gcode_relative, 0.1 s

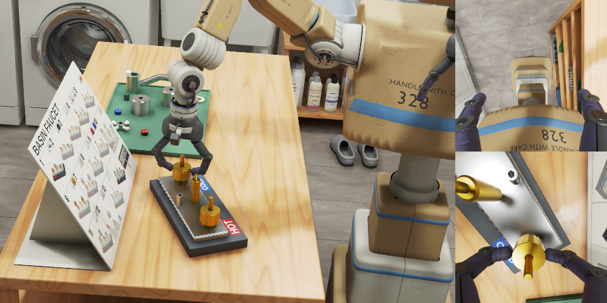R 285 -575 925, 0 0 -100, -9 -100 0, 40, tips 0 -32 131, 0 24 131. L 284 -8 1186, 0 0 -100, 0 -100 0, 126, tips 0 75 146, 0 -74 147. Base. Camera 1752 -336 1810, -87 -8 -48, -13 99 8

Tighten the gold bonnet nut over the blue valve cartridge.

T1 G91 G1 X-0.4 Y-0.3 Z-0.4 A0.0 B0.0 C-11.4 S22.3
T1 M100 (thumb) 0.0 3.0 -0.4
T1 M100 (index) 0.0 -4.4 -2.0
